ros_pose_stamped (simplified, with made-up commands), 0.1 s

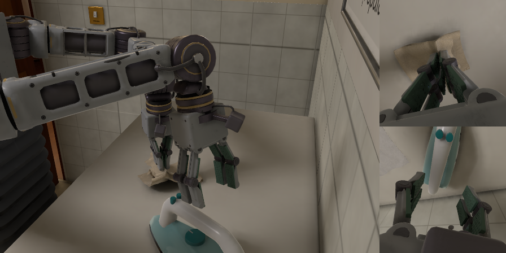R 761 -135 198, 22 -14 -97, 55 84 1, 72. L 573 109 72, 1 0 -100, -78 -63 0, 4. Camera 872 -640 584, -25 85 -46, 96 28 0
right_pose: {position: {x: 0.7612, y: -0.1350, z: 0.1983}, orientation: {x: 0.285, y: 0.949, z: -0.035, w: 0.127}}
right_gripper: {position: 0.0720}
left_pose: {position: {x: 0.5732, y: 0.1091, z: 0.0720}, orientation: {x: -0.902, y: 0.431, z: -0.003, w: 0.000}}
left_gripper: {position: 0.0035}

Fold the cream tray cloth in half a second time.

right_pose: {position: {x: 0.7613, y: -0.1350, z: 0.1982}, orientation: {x: 0.285, y: 0.949, z: -0.035, w: 0.127}}
left_pose: {position: {x: 0.5778, y: 0.1071, z: 0.0804}, orientation: {x: -0.902, y: 0.431, z: -0.002, w: 0.000}}
left_gripper: {position: 0.0058}
